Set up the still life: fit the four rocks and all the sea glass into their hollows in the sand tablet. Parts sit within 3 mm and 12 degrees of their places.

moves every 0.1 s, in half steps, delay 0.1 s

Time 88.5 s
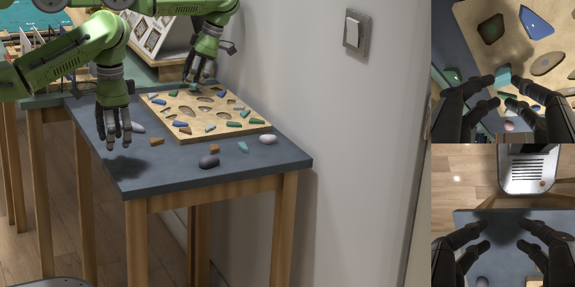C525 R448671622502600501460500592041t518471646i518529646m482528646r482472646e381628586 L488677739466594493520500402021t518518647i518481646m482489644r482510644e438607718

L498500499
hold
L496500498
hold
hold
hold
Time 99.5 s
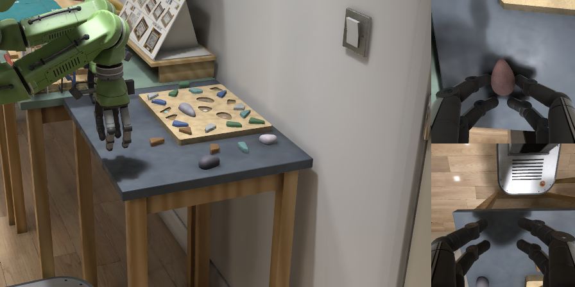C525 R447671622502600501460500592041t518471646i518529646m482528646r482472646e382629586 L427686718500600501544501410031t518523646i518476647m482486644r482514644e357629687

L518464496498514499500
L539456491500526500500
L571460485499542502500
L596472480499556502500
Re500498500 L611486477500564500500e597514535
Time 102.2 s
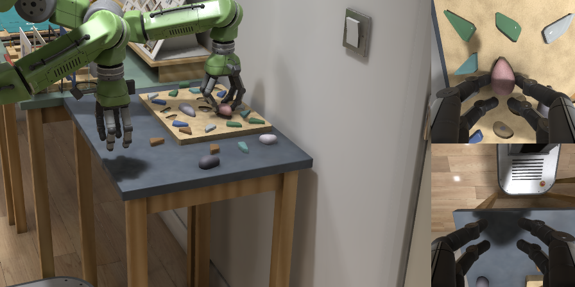C525 R448671622502600501460500592041t518471646i518529646m482528646r482472646e381629586 L510679700500600500408500460031t518523646i518476647m482486644r482514644e433623698

L498508499t500497499i500506498
L498516499500498500500t500501500i500501500
L498512499i500499500m500499500r500501500
L498504499t500501500i500498500m500498500r500502500
Lt500502500i500497500m500497500r500503500
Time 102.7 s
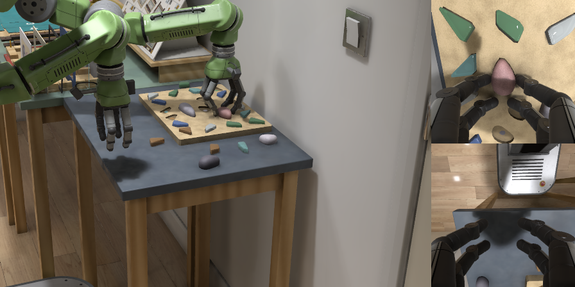C525 R448671622502600501460500592041t518471646i518529646m482528646r482472646e382629586 L510682700500600500409500460033t518525647i518475647m482485644r482515644e433623698

Lt500502500i500496500m500496500r500504500
L497494501t500505500i500493500m500490501r500510501
L497486501t500503500i500493500m500489502r500511502
L497480501t500502500i500498500m500491502r500509502
L498478495502500501500i500501500m500495501
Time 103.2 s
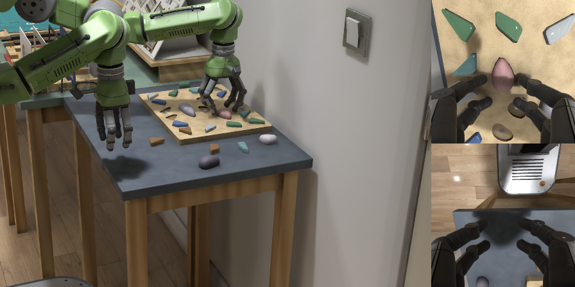C525 R448671622502600501460500592041t518471646i518529646m482528646r482472646e382629586 L510680700500600500409500460045t518529647i518468647m482475645r482525645e433623698

Re500498500 L496478473505506503500i500502500m500497501r500503501e508496484
L494482447511512506500
L492488417517516507500
L490494391521520507500
L488496376523524508500
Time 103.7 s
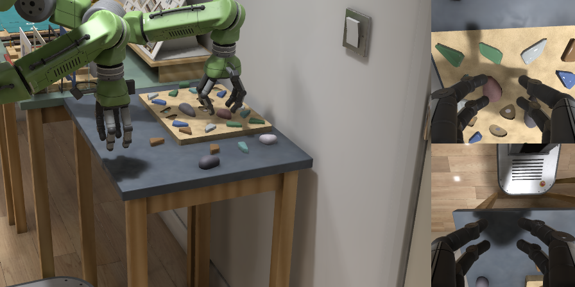C525 R448671622502600500460500592041t518471646i518529646m482528646r482472646e381629586 L508676686497599510405500469043t518529647i518470647m482471647r482529647e434621691

L486500375523524508500
L487508387520522504500
L489514401519520503500
L492514430515514501500
L493512458507508499500
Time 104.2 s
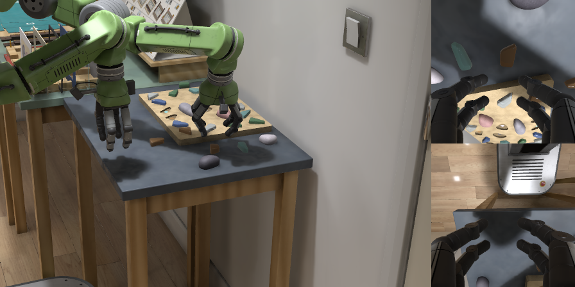C525 R448671622502600501460500592041t518471646i518529646m482528646r482472646e382629586 L505678656496595532401499489043t518529647i518470647m482471647r482529647e438614670

L496508482503504499500
hold
hold
L496498503
hold
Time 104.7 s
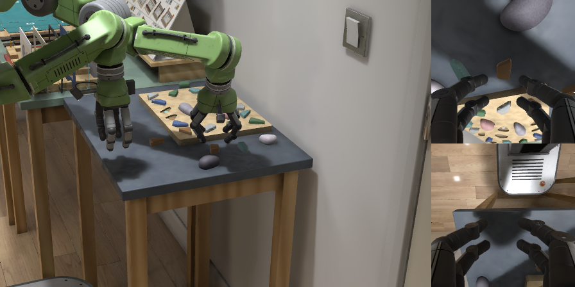C525 R448671622502600501460500592041t518471646i518529646m482528646r482472646e382629586 L505679652497594534400500491043t518529647i518470647m482471647r482529647e439613666

hold
L499514502t500497500i500503500m500503500r500497500
L499528502t500491500i500509500m500509500r500491500
L497524501t500488500i500512500m500512500r500488500
L497512501498502499500t500488500i500512500m500512500r500488500
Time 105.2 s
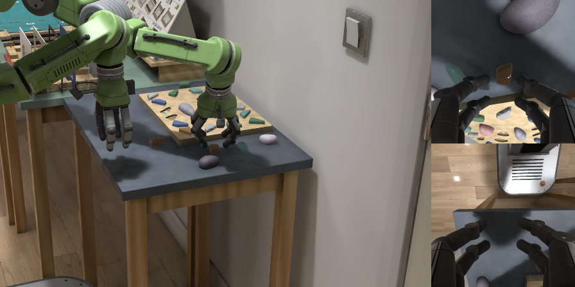C525 R448671622502600501460500592041t518471646i518529646m482528646r482472646e382629586 L505683652497594534400500491032t518523647i518475647m482476647r482524647e439613666

Lt500497499i500504499m500504499r500496499
L497500501500500500500t500495498i500509497m500508497r500492497
Lt500495498m500507497r500493497
Lt500494498
hold
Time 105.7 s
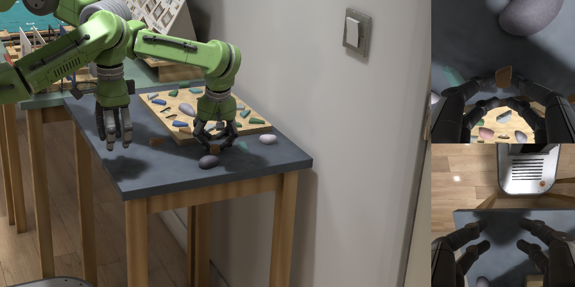C525 R448671622502600501460500592041t518471646i518529646m482528646r482472646e382629586 L505684652497594534400500492019t518517646i518482646m482489644r482511644e439614666

hold
hold
L497496501
L497488501
L499476506
L501462523500502500500
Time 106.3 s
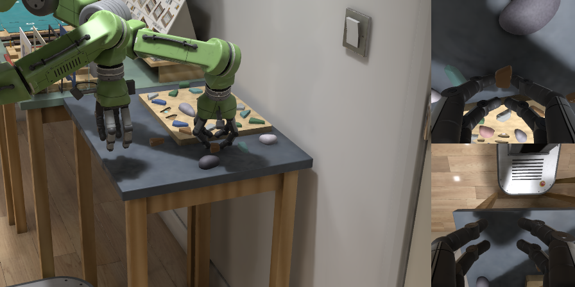C525 R448671622502600501460500592041t518471646i518529646m482528646r482472646e382629586 L505682652497594534400500492019t518517646i518482646m482490644r482510644e439614666

L505456546e491510525
L509460577500504500500e493518539
L515470605500506500500e494520551
L516484619500506500500e495520556
L516494624502506501500e498520555
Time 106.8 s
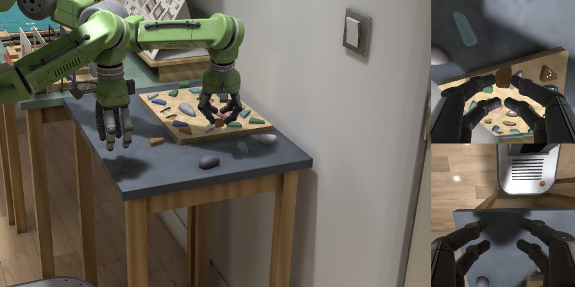C525 R448671622502600501460500592041t518471646i518529646m482528646r482472646e382629586 L508673672499594533400500496019t518517646i518482646m482490644r482510644e437617675

L517498622502508501500
L517498622501508498500
L516502624501506498500
L516504619502506501500
L517508610502506501500
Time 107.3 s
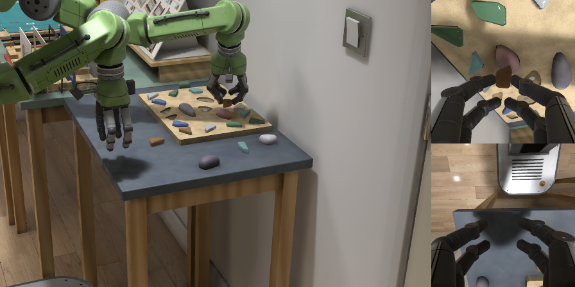C525 R448671622502600501460500592041t518471646i518529646m482528646r482472646e381629586 L514673706500594534400500502019t518517646i518482646m482490644r482510644e437622690

L512514597501506498500
L509514568
L504512540501504498500
L500506518
L498502504
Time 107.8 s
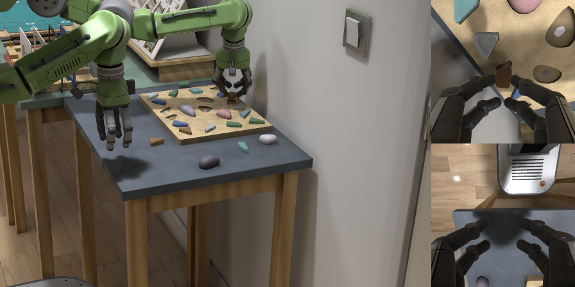C525 R448671622502600501460500592041t518471646i518529646m482528646r482472646e381629586 L517677725502594534400500507019t518517646i518482646m482490644r482510644e439622700

hold
hold
hold
hold
L496508500t500497499i500504499
L496518500t500501500i500501500
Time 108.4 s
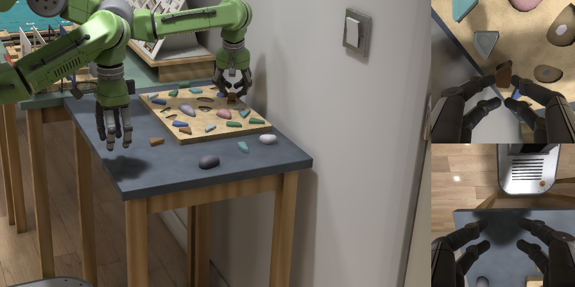C525 R448671622502600501460500592041t518471646i518529646m482528646r482472646e381629586 L517677725502594534400500507019t518517646i518482646m482490644r482510644e439622700

L496516498i500499500m500499500r500501500
L498506499t500502500i500498500m500498500r500502500
Lt500502500i500497500m500497500r500503500
Lt500503500i500496500m500496500r500504500
L497494501t500510500i500489500m500488501r500512501
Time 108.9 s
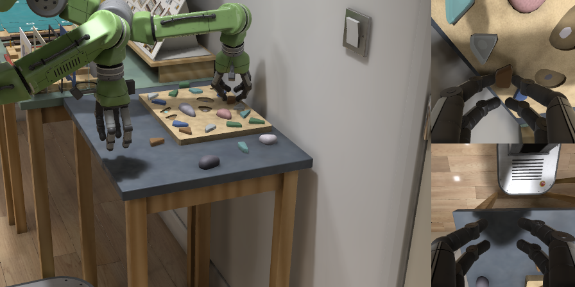C525 R448671622502600501460500592041t518471646i518529646m482528646r482472646e381629586 L517680725502594534400500507022t518519646i518481646m482489644r482511644e439623700

L496486503t500517500i500482500m500482502r500518502
L483480516496498500500t500513500i500486500m500483502r500517502
L464480531488496501500t500505500i500494500
L440484554481494501500m500494501r500506501
L420490575477492501500i500501501
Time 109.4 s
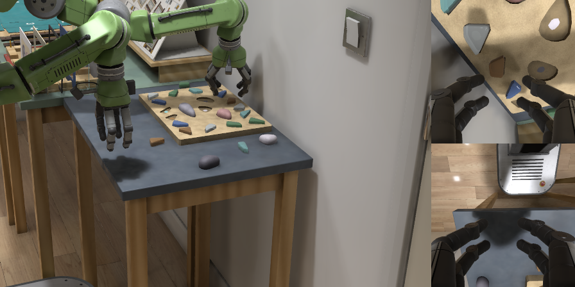C525 R448671622502600501460500592041t518471646i518529646m482528646r482472646e381629586 L513677728502595530400500505054t518535646i518465646m482469646r482530646e436624702

Re502498501 L407496587475490500500e443528549
L406500589475490500500i500501500
L413510581477490501500r500501500
L425520569479492500500
L447520549487494500500
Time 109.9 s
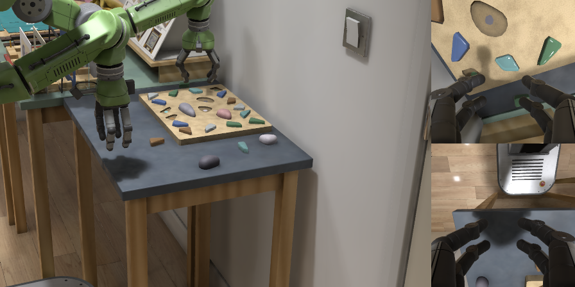C525 R448671623502600501460500592041t518471646i518529646m482528646r482472646e381629586 L490677750500600508400500497052t518534646i518466647m482467647r482533646e421630715

L467516528491496500500
L485508512
hold
hold
hold
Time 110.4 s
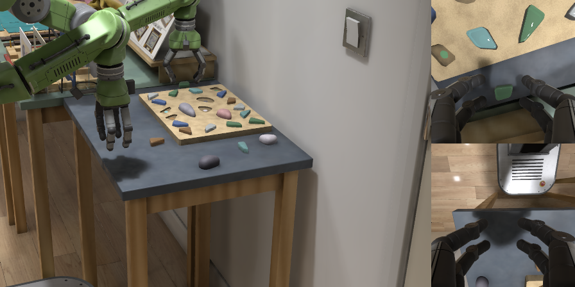C525 R448671623502600500460500592041t518471646i518529646m482528646r482472646e382629586 L483680757500600500400500494052t518534646i518466646m482467647r482534646e417631719

hold
hold
L496498498
hold
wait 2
L501514498t500495500i500505500m500505500r500495500
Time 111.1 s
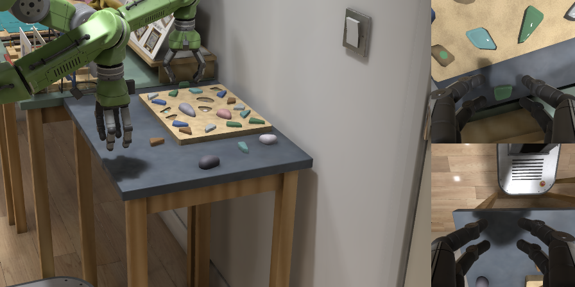C525 R448671623502600500460500592041t518471646i518529646m482528646r482472646e382629586 L482680757500600500400500494052t518534646i518466646m482467647r482534646e417631719

L501528498t500489500i500511500m500511500r500489500
L498524499500498500500t500488500i500512500m500512500r500488500
L498512499t500489500i500512500m500511500r500488500
L498504499500500500500t500497499i500505499m500505499r500495499
Lt500496498i500508497m500508497r500492497
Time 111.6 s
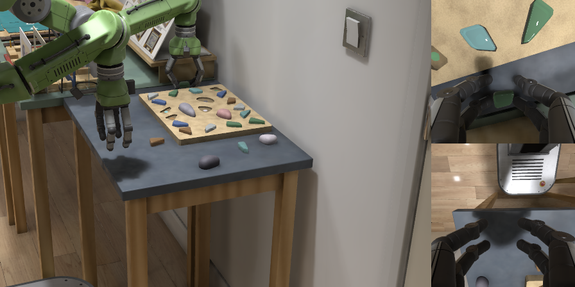C525 R448671623502600500460500592041t518471646i518529646m482528646r482472646e382629586 L483685757500600500400500493027t518521646i518478647m482478647r482522647e416632719

Lm500508497
Lt500496500i500505499m500509498r500491498
Lt500497500
hold
Li500501500
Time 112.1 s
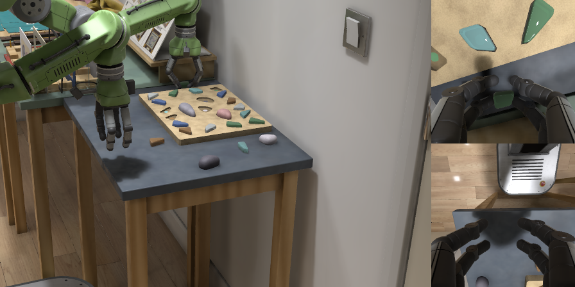C525 R448671623502600500460500592041t518471646i518529646m482528646r482472646e382629586 L483685757500600500400500493013t518515645i518486644m482480646r482521646e416632719

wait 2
L498498499
L498492499
L497484496
L483474484500494500500
L464470465500488500500m500509497
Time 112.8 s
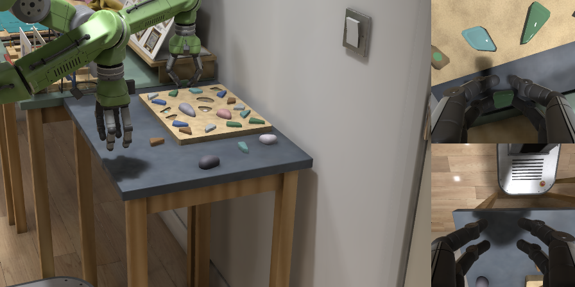C525 R448671623502600500460500592041t518471646i518529646m482528646r482472646e382629586 L482683757500600500400500493012t518515645i518487644m482479647r482521647e416632719

L440474442500480500500
L421480422500474500500e420516447
L410488414499470502500e411520442
Re500500500 L407496410499470502500e404512443
L405504410499470502500
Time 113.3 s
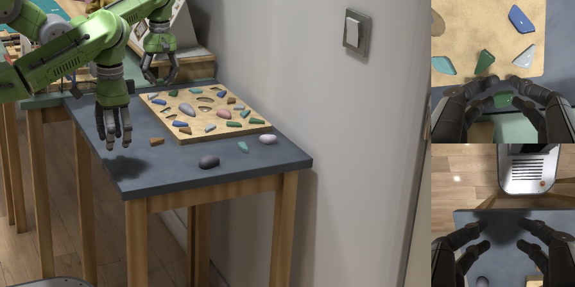C525 R448671622502600501460500592041t518471646i518529646m482528646r482472646e381628586 L463678738501600501404501471012t518515645i518487644m482480646r482521647e399635707

L406506412497470501500
L414510419497472501500
L424516429498474504500
L446518449498480504500
L468514470497488501500
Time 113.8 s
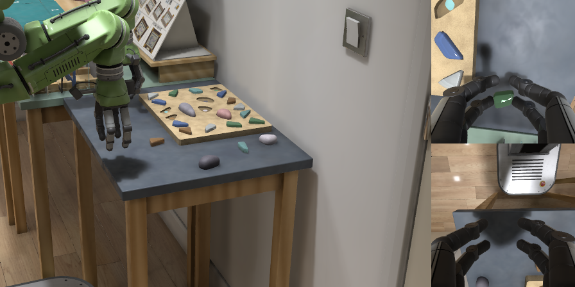C525 R447671622502600501460500592041t518471646i518529646m482528646r482472646e381628586 L440680717500600501415500447012t518515645i518487644m482480646r482521647e371635694

L485508485
hold
hold
hold
hold
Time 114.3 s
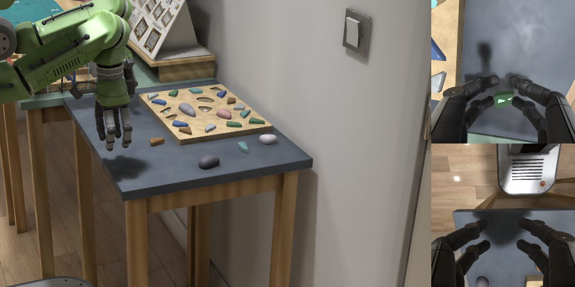C525 R447671622502600501460500592041t518471646i518529646m482528646r482472646e381628586 L437682714500600500417500444012t518515645i518487644m482480646r482521647e365634693

hold
L502502501
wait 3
L500504500
L500510500
L500512500
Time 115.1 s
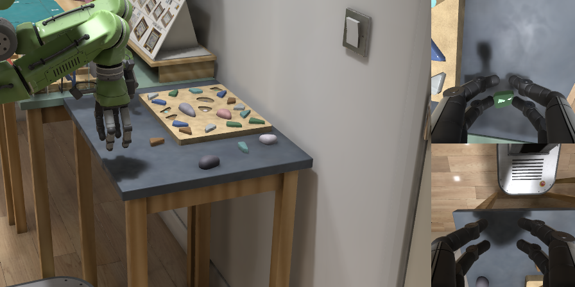C525 R447671622502600501460500592041t518471646i518529646m482528646r482472646e381628586 L438683714500600500417500444012t518515645i518487644m482480646r482521647e365635693

L500510500
L500508500
L500504500
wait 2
Lt500501500i500499500m500507498r500493498
L500498500t500507501i500492501m500500499r500499499
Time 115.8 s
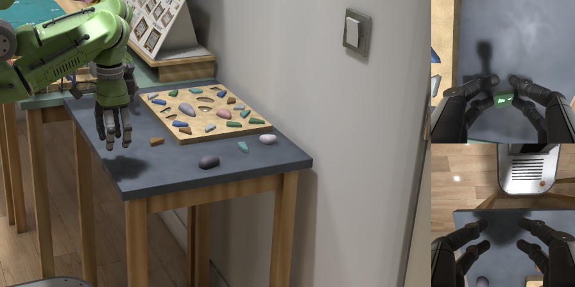C525 R447671622502600501460500592041t518471646i518529646m482528646r482472646e381628586 L438685714500600500417500445012t518515645i518487644m482480646r482521647e365636693

Lt500512502i500486502m500493500r500506500
L500500500t500513501i500485502m500491500r500509500
Lm500492500
hold
L500494500
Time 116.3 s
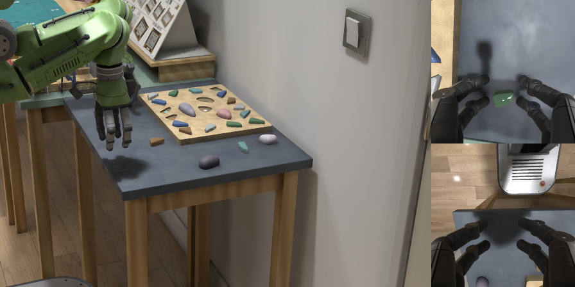C525 R447671622502600501460500592041t518471646i518529646m482528646r482472646e381628586 L438685714500600500417500445042t518530646i518472646m482471646r482529647e365636693

L499486502500502500500
L500484504500518500500e504504500
L500484509500538500500e508508502
L501486516500564500500e511508501
Re500498500 L501490519500584500500e512512502
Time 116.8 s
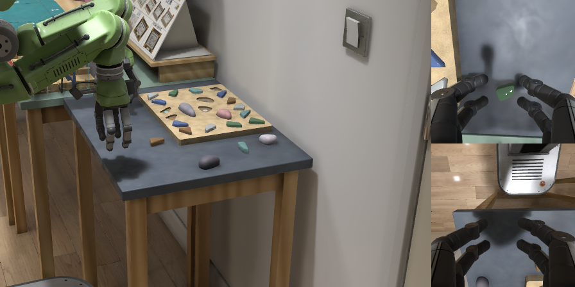C525 R447671622502600501460500592041t518471646i518529646m482528646r482472646e382629586 L438681716500600500407500463044t518530646i518471646m482470646r482530647e366636693

Re500496500 L501496519500592500500e514516503
L501498516500594500500e512510502
L500500513502590501500e508504502
L500500509502580501500e506502501
L499500506500558500500e504498500
